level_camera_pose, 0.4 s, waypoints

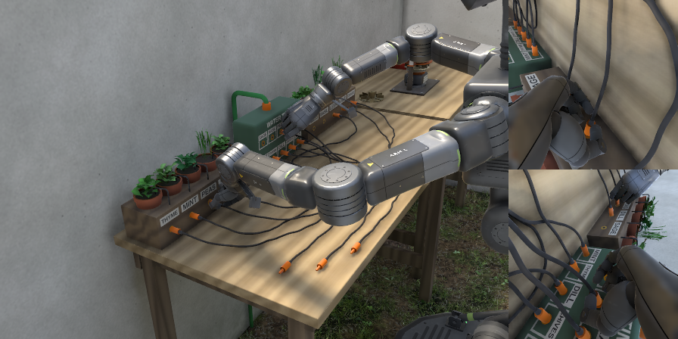R 73 623 1488, -52 74 42, -54 9 -83, 8, tips 18 30 107, 18 63 108, 7 43 74, -10 41 65, -21 40 58. L -134 691 1183, -66 72 21, -58 -32 -75, 9, tips 18 -30 106, 18 -64 108, 7 -44 74, -10 -40 66, -21 -39 60. Base. Camera 1524, -3 44 90, 100 6 0
R518656622448574542446509417008t500500500i500500500m500500500r500500500l500500500 L466673546434572521442468425009t500500500i500500500m500500500r500500500l500500500 B500500500

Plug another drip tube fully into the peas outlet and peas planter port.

R519656623448574542446509416000t499504499i500492500r500500501l500499501 L466673546434572521442468425000t500496500i502509500m500500499l501499499 B501500500
